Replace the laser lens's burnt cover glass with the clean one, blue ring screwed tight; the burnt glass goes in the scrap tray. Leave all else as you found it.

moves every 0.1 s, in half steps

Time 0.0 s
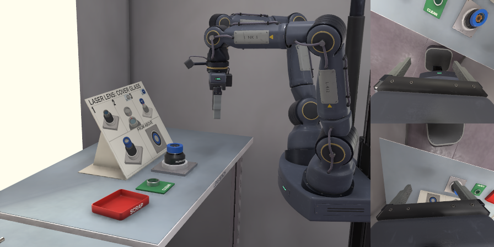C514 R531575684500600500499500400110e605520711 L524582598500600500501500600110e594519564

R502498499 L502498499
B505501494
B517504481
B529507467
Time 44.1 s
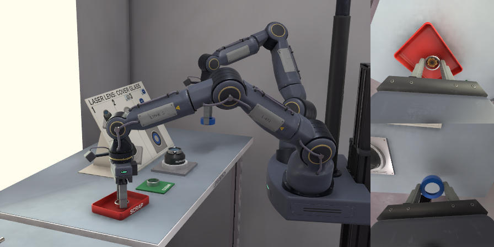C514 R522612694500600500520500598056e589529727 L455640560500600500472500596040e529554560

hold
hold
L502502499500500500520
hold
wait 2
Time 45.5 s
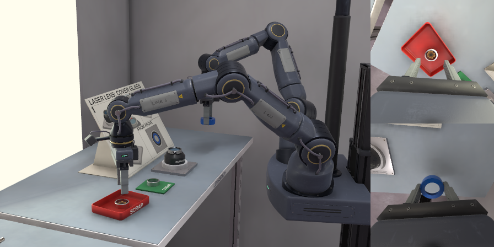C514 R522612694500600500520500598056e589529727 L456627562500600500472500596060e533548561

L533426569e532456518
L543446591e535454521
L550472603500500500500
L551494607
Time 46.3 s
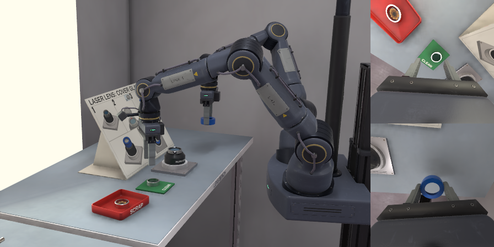C514 R522612694500600500520500598056e589529727 L473622598500600500472500596060e542536572

L516570526
L508554510
L503534503
L502514499
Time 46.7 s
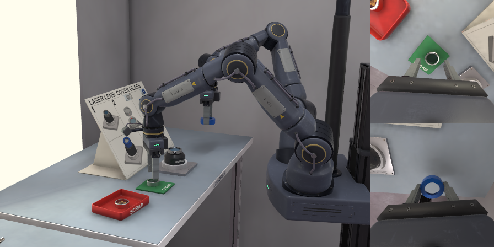C514 R522612694500600500520500598056e589529727 L475634602500600500472500596060e538538574

hold
hold
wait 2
L501510497
L501520497
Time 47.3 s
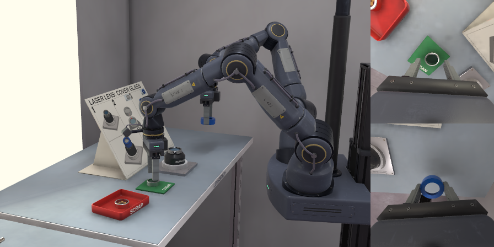C514 R522612694500600500520500598056e589529727 L475635602500600500472500596060e538539574

L501526497
L502522499
L502514499
hold
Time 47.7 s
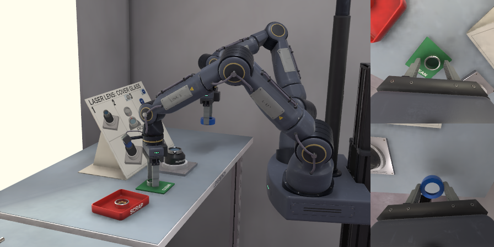C514 R522612694500600500520500598056e589529727 L475640601500600500472500596060e536541574

hold
hold
L502498499500500500477
hold
L503500501
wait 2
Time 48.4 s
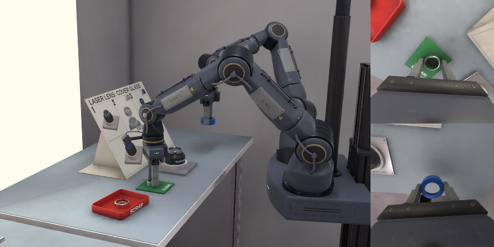C514 R522612694500600500520500598056e589529727 L475640601500600500472500596041e536541574

hold
L502498499
hold
L502498499501500502495
hold
L502488499500500500500
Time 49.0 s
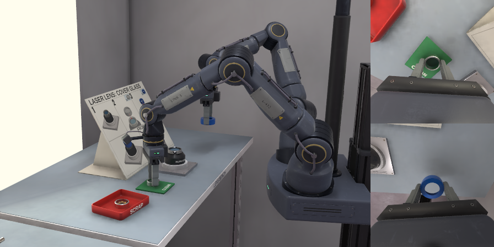C514 R522612694500600500520500598056e589529727 L475640601500600500472500596041e536540574

L502472499
L504446505
L507420512
L513406531
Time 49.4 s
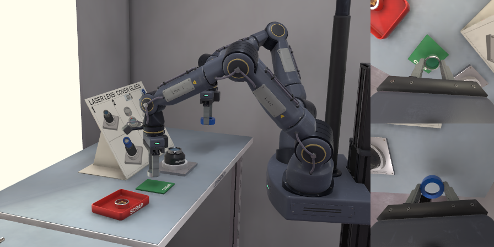C514 R522612694500600500520500598056e589529727 L475630603500600500472500596041e540537574

L522412556
L532434582
L539458603
L545482613
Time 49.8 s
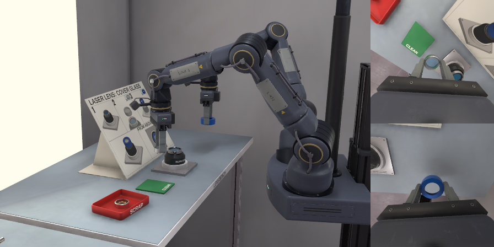C514 R522612694500600500520500598056e589529727 L481616618500600500472500596040e545532580

L545496613e497504550
L538508601
L534520590
L526526567
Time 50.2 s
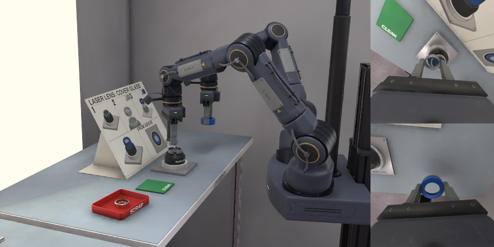C514 R522612694500600500520500598056e589529727 L489617640500600500472500596041e544533591

L514526533
L505518507
L503510497
hold
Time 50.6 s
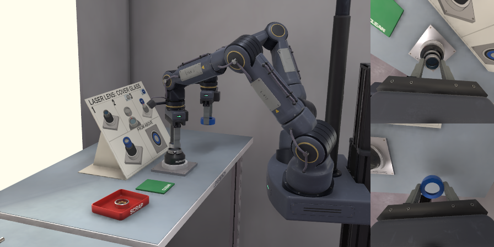C514 R522612694500600500520500598056e589529727 L491621645500600500472500596041e543534593

L502500499
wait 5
L501498497
hold
hold
L503504497
L503510497
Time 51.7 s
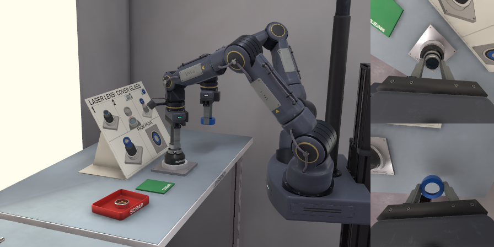C514 R522612694500600500520500598056e589529727 L491622645500600500472500596041e543534593

L501512497
L501510497
hold
hold
L502500499
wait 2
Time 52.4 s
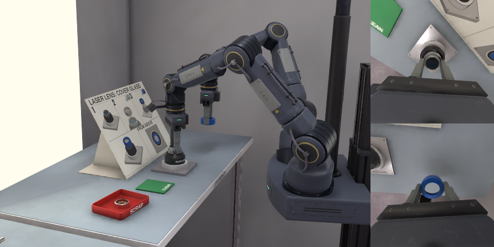C514 R522612694500600500520500598056e589529727 L491624644500600500472500596041e543535594

hold
L502500499500500500517
hold
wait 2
L501498497
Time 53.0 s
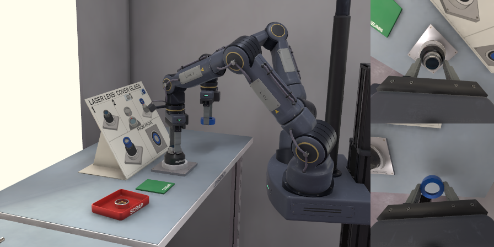C514 R522612694500600500520500598056e589530727 L491624644500600500472500596058e543535594

hold
R497500491500496500500 L501488497
R490500478500490500500 L501472497
R475498454500480500500 L498450484
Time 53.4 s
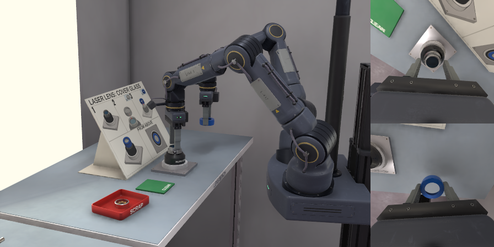C514 R521613692500600500517500598056e587530727 L491622644500600500472500596058e543534593

R456498425501468502500 L494432455
R445498405501462502500 L489438421
R438498393500460500500 L484458391
R435498390500460500500 L482482373
